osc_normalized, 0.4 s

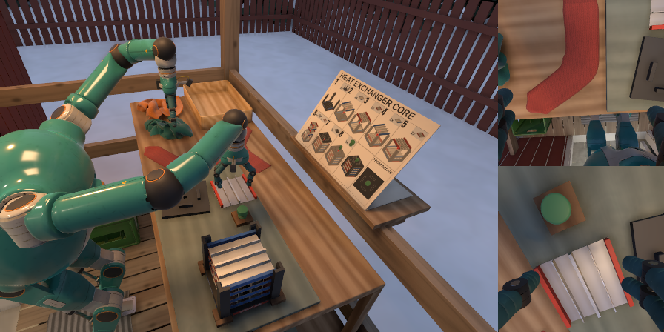R 610 -87 120, 1 -1 -100, -97 24 -1, 80, tips 0 -49 145, 12 48 147, -12 48 146. L 439 207 244, 0 0 -100, 0 -100 0, 126, tips 0 75 145, 12 -74 147, -12 -74 147. Camera 436 -808 770, 23 75 -61, 96 -26 4

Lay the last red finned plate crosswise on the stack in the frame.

[0.062, 0.368, -0.309, 0.007, 0.001, 0.440, -0.29, 0.000, 0.000, 0.000, 0.000, 0.000, 0.000, 0.000, 0.000, 0.000, 0.000, 0.000, 0.000, 0.000, 0.000, 0.000, -1.00, 0.000, 0.000, 0.000, 0.000, 0.000, 0.000, 0.000, 0.000, 0.000]
